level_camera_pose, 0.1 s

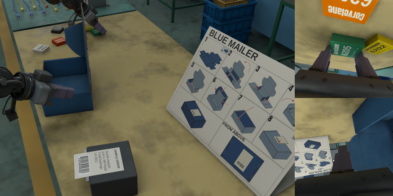R -217 493 675, 60 56 58, -70 0 72, 0. L -229 619 1384, 49 81 31, -53 0 85, 57. Base. Camera 1489, 0 60 80, 100 0 0
R446623419560556558430500572000 L443655596549581531447500585057 B500500500

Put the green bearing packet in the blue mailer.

L443649596549581531447500585051
